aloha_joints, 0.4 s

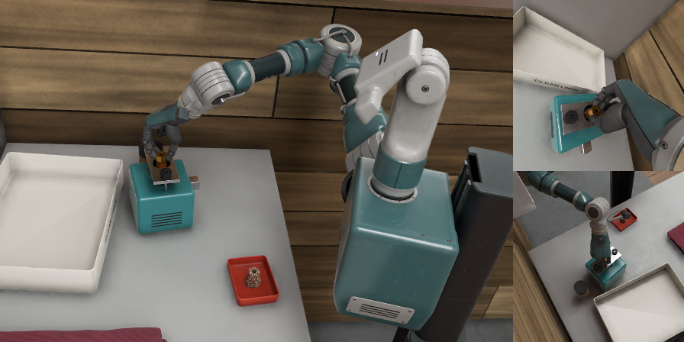R joints 126 69 -122 119 -111 67 -116, 518 -258 179, -1 1 -100, 99 -16 -1, 16, tips 16 32 124, 24 63 125, 6 63 125, -10 43 56, -22 42 51. Torso joints 623. Base. Camera 183 781 953, 9 -80 -59, -98 -19 11
[2.193, 1.197, -2.126, 2.086, -1.929, 1.161, -2.019, 0.17, 0.016, 0.032, 0.124, 0.024, 0.063, 0.125, 0.006, 0.063, 0.125, -0.010, 0.043, 0.056, -0.022, 0.042, 0.051, 0.623, 0.000, 0.000, 0.000]

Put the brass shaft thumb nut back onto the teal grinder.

[2.184, 1.200, -2.129, 2.088, -1.941, 1.155, -2.013, 0.01, 0.018, 0.048, 0.119, 0.022, 0.055, 0.122, 0.006, 0.055, 0.122, -0.011, 0.043, 0.056, -0.021, 0.041, 0.051, 0.623, 0.000, 0.000, 0.000]
